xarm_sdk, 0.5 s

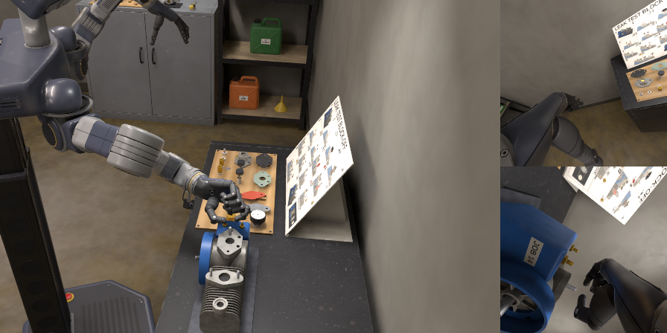R 416 -480 171, -9 -99 -12, 99 -10 5, 8, tips 17 30 106, 18 64 108, 6 44 74, -10 40 66, -21 39 59. L 422 299 359, 0 0 -100, -100 0 0, 96, tips 15 12 123, 21 -106 124, 4 -106 125, -13 -107 122, -28 -104 102. Base. Camera 155 -1294 887, 29 79 -55, 95 -32 4
right.set_servo_cartesian([415.7, -480.0, 171.4, 155.7, 82.7, 60.2])
right.set_gripper_position(73)
right.move_thumb(17.2, 30.4, 106.0)
right.move_index(17.9, 63.6, 107.8)
right.move_middle(6.1, 43.6, 73.9)
right.move_ring(-10.2, 39.9, 65.9)
right.move_little(-21.4, 39.1, 59.5)
left.set_servo_cartesian([422.1, 298.5, 359.1, 179.9, 0.0, -90.0])
left.set_gripper_position(850)
left.move_thumb(15.1, 12.0, 123.1)
left.move_index(21.1, -105.7, 124.2)
left.move_middle(4.0, -106.2, 125.3)
left.move_ring(-12.5, -106.9, 121.5)
left.move_little(-28.1, -104.4, 102.2)
base.move(0.0, 0.0, 0.0)

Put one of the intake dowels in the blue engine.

right.set_servo_cartesian([415.1, -480.3, 169.8, 168.1, 75.5, 70.9])
right.move_thumb(17.2, 30.3, 106.0)
right.move_index(18.0, 64.0, 107.9)
right.move_middle(5.7, 43.7, 73.3)
right.move_ring(-10.2, 39.8, 65.8)
right.move_little(-20.9, 38.4, 58.9)
left.set_servo_cartesian([422.1, 298.6, 359.1, 179.9, 0.0, -90.0])
base.move(0.0, 0.2, 0.0)
